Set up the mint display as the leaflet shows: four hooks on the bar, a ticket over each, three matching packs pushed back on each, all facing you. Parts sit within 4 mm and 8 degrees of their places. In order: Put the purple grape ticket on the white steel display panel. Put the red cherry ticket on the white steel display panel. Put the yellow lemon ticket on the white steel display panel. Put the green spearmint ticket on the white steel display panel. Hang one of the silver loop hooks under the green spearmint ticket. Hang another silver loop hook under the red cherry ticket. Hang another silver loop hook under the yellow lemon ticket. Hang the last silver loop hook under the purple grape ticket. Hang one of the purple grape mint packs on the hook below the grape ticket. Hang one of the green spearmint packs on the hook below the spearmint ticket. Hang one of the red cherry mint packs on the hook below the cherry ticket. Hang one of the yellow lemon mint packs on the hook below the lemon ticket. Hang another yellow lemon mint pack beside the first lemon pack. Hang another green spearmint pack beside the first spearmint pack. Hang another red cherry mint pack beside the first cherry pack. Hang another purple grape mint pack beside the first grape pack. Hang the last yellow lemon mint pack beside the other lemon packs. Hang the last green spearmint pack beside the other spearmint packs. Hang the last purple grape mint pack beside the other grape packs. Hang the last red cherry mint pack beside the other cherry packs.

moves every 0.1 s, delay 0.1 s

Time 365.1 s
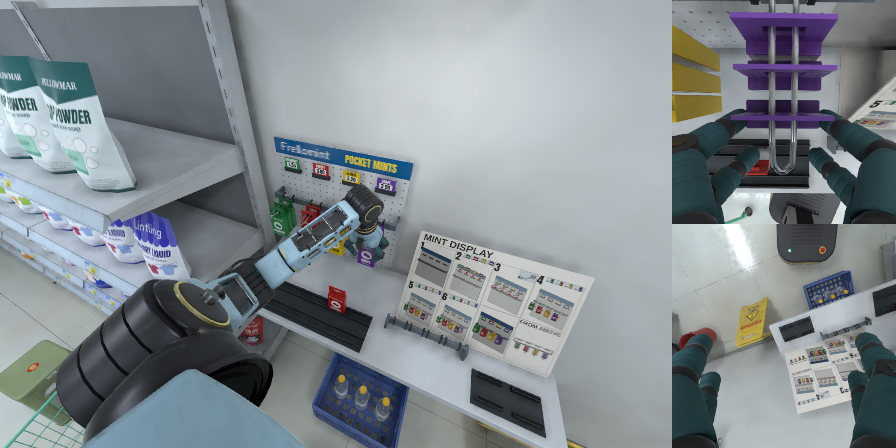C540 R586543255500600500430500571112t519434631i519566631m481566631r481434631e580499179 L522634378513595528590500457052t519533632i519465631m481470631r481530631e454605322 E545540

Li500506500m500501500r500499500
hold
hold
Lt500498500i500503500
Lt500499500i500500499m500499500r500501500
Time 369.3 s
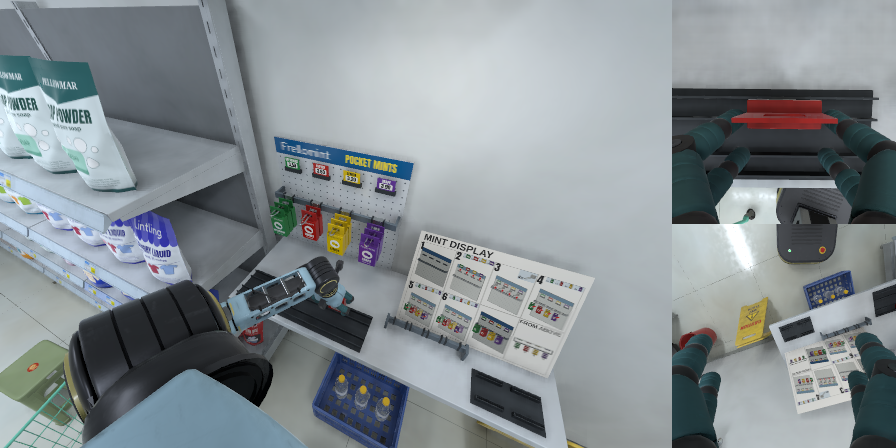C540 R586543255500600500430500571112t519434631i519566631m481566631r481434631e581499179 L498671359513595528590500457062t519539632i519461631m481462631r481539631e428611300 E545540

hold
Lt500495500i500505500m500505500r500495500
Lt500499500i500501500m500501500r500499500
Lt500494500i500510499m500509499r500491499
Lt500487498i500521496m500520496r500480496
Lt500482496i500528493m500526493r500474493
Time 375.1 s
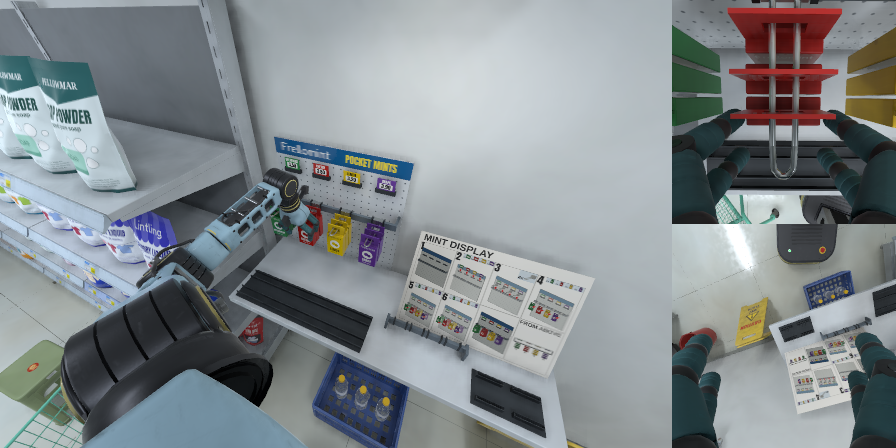C540 R586544255500600500430500571112t519434631i519566631m481566631r481434631e581499179 L472635402513595528590500457062t519539631i519461631m481462631r481538631e427594320 E545540

L486496468
L480496454
L474493444
L471488439
L472484441
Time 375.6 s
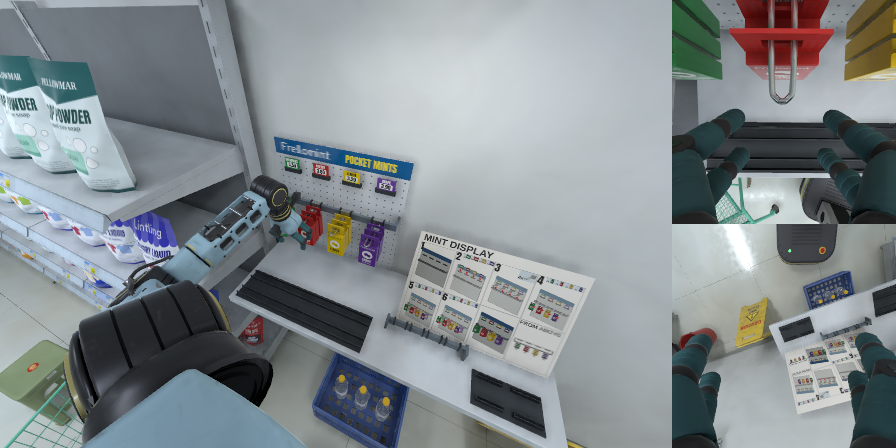C540 R586544255500600500430500571112t519434631i519566631m481566631r481434631e581499179 L466633386514595529590500457062t519539631i519461631m481461631r481538631e416598305 E545540

L475483448e482507457
L482487461
L489492477
hold
hold
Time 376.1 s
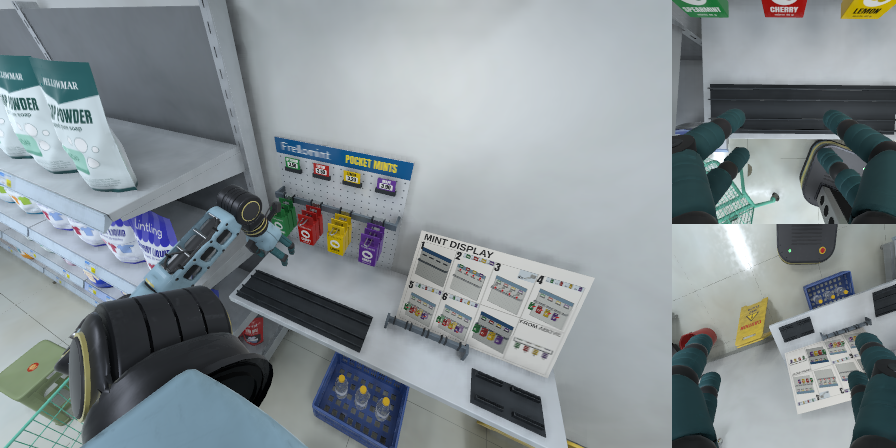C540 R586543255500600500430500571112t519434631i519566631m481566631r481434631e581499180 L457627370514595529590500457062t519539631i519461631m481461631r481538631e412600293 E545540

hold
hold
hold
hold
L500499498
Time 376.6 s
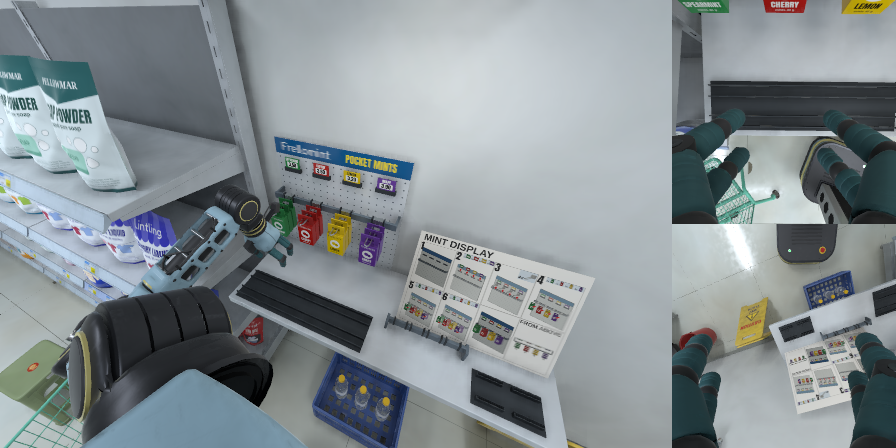C540 R586543255500600500430500571112t519434631i519566631m481566631r481434631e581499179 L457627369513595528590500457062t519539631i519461631m481461631r481538631e411600293 E545540

L501499498
hold
hold
hold
hold
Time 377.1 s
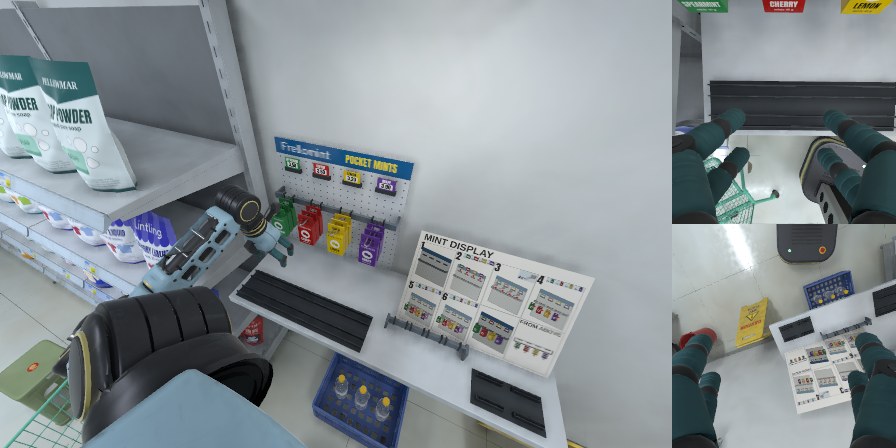C540 R586543255500600500430500571112t519434631i519566631m481566631r481434631e581499179 L457627369513595528590500457062t519539631i519461631m481461631r481538631e411600293 E545540

hold
hold
hold
hold
hold
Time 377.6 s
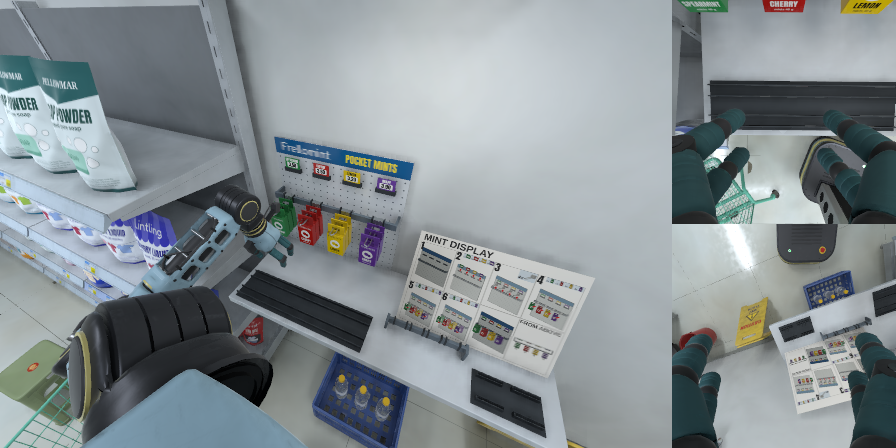C540 R586543255500600500430500571112t519434631i519566631m481566631r481434631e581499179 L457627369513595528590500457062t519539631i519461631m481461631r481538631e411600293 E545540

done
